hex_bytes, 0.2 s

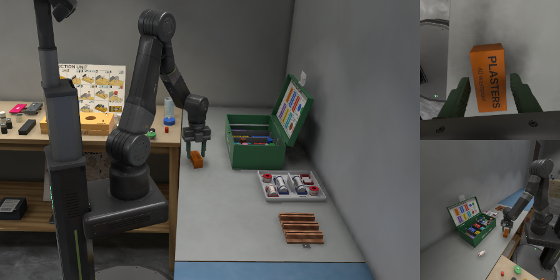R -24 799 1583, 0 100 0, 96 0 29, 52. Base. Camera 1642, 2 42 91, 100 -4 0

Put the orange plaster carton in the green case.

800800800800800800ACA800800800
